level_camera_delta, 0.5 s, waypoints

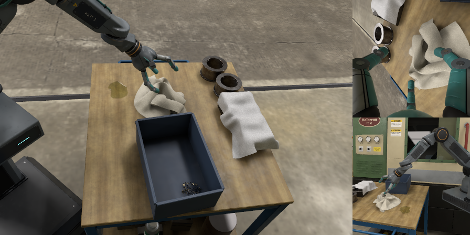R 20 689 805, 66 75 5, -75 66 -5, 108, tips 0 -62 147, 53 31 147, -54 31 147. Camera 1641, 8 75 65, 99 -11 0

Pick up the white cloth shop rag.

R507513497500500500490t500506500i496498500m505498500
